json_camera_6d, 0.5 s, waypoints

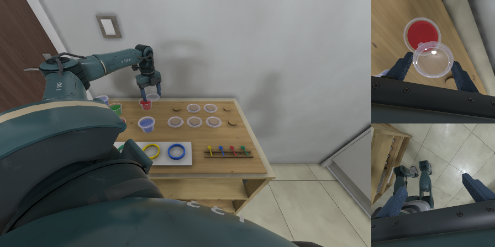R 366 154 17, 0 73 68, 71 48 -52, 110. L -178 -146 701, -1 73 68, 73 -46 51, 77. Base. Head 45 43. Camera 461, 0 -73 -68
{"right": {"position": [0.366, 0.154, 0.017], "rotation": [0.708, -0.483, 0.516, 0.707, 0.483, -0.517], "gripper": 0.110}, "left": {"position": [-0.178, -0.146, 0.701], "rotation": [-0.686, -0.500, 0.528, 0.727, -0.464, 0.506], "gripper": 0.077}, "base": [0.000, 0.000, 0.000], "head": [0.786, 0.751]}

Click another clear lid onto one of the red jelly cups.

{"right": {"position": [0.366, 0.154, 0.017], "rotation": [0.708, -0.483, 0.516, 0.707, 0.483, -0.517], "gripper": 0.110}, "left": {"position": [-0.220, -0.147, 0.705], "rotation": [-0.687, -0.501, 0.526, 0.727, -0.462, 0.508], "gripper": 0.075}, "base": [0.000, 0.000, 0.000], "head": [0.785, 0.751]}
